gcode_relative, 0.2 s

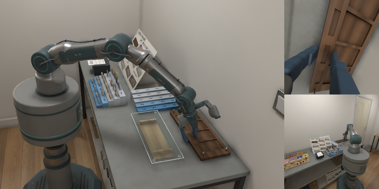R 747 -305 25, 29 6 -95, 94 16 30, 39. Base. Camera 317 -1439 974, 12 85 -52, 99 -12 3

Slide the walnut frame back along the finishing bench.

G91 G1 X-12.7 Y-2.5 Z-1.0 A0.0 B0.0 C0.0 S31.0
